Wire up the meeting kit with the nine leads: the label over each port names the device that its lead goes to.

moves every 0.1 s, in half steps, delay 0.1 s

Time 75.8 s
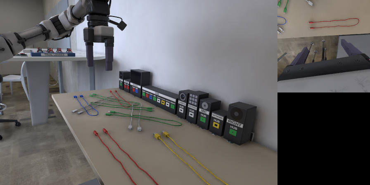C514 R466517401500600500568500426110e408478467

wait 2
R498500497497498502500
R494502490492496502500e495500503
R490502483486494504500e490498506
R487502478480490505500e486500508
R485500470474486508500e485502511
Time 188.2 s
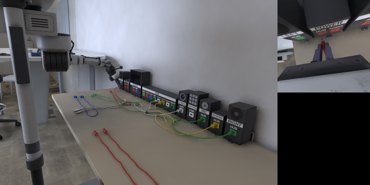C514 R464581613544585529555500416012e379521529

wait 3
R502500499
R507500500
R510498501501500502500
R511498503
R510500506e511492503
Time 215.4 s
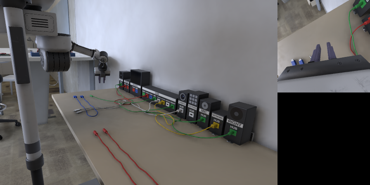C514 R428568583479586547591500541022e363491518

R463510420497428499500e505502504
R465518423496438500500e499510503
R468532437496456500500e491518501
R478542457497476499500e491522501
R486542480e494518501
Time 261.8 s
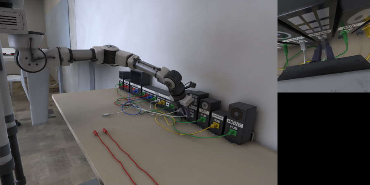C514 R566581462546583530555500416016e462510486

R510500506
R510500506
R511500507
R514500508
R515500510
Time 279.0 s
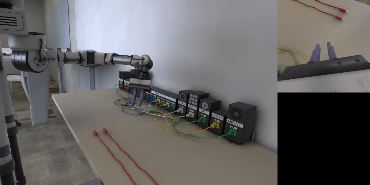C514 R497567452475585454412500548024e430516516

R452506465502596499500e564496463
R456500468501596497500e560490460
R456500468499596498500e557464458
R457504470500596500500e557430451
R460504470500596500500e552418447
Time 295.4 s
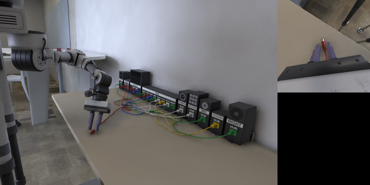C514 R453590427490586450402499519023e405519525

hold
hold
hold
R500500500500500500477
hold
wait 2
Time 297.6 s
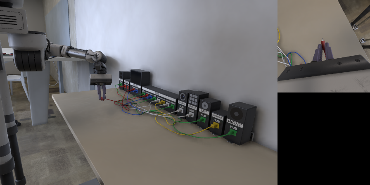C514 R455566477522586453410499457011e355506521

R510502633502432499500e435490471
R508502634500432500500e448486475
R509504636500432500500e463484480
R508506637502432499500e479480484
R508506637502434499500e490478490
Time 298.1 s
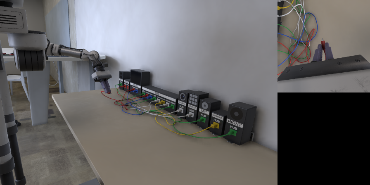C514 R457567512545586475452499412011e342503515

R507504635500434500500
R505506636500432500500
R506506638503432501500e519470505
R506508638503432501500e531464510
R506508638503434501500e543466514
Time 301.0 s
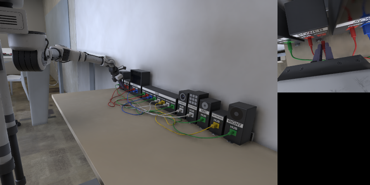C514 R472581604544585529554500416011e382513527

R510500506
R510500506
R510500506
R508500507
R511500507
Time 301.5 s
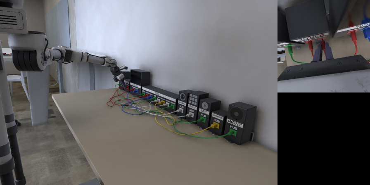C514 R474581606544585528554500416011e386514527

R514500508502500499500
R516498507
R518500511
R520500511
R519498510
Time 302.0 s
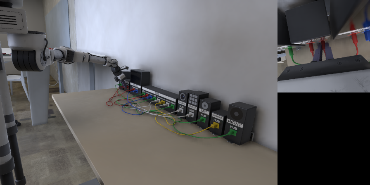C514 R476581607543586528554500416012e389515527

R524500514
R501504502500500500500
R500500500502500496500
hold
hold
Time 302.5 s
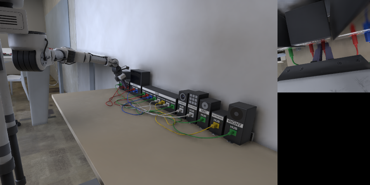C514 R476581607543586528554500416012e389515528

hold
hold
R502498499503500498500
hold
hold
R502498499499502498510
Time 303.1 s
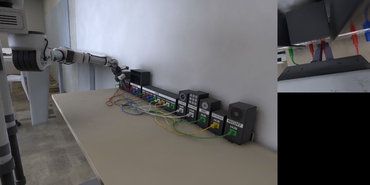C514 R476581607543585529555501416012e388515527

hold
hold
hold
R497498499
R493482500
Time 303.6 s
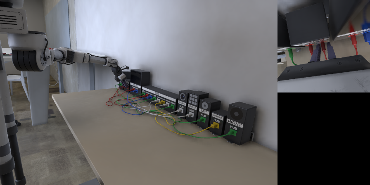C514 R477581607544585528554500416022e388515527

R487460494
R473440486
R461432476e444446495
R447430468e428436488
R438434462
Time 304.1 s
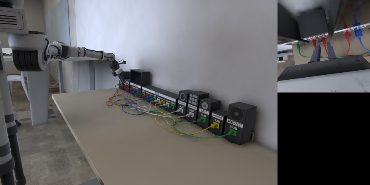C514 R469566602544585529554501416022e376504526

R434440457
R433442456
R437448460e429454469
R447454464e442462471
R462468474
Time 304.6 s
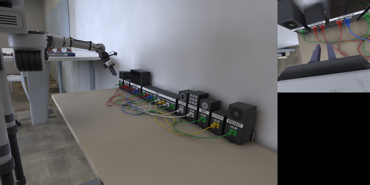C514 R452551591544585529554501416022e356492519

R476480486
R490490494
hold
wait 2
R500502500500500500540
R500500500500500500540
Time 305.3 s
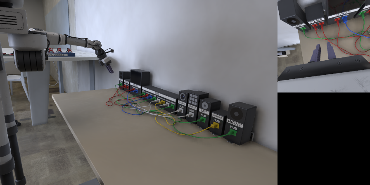C514 R449549589544585529554500416022e352491517

R500500500500498500540
R500500500500498500540
R500500500500500500540
R500500500500500500540
R500500500500500500540
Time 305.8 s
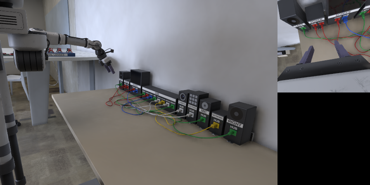C514 R449549589544585529554500416083e352491517

R500500500500500500527
hold
hold
hold
hold
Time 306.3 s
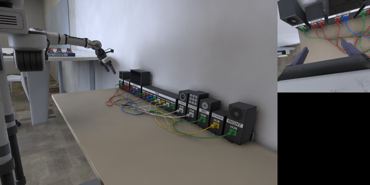C514 R449549589544585529554500416110e352491517

hold
hold
hold
hold
hold
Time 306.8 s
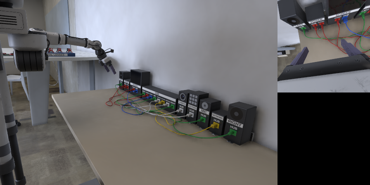C514 R449549589544585529554500416110e352491517

done
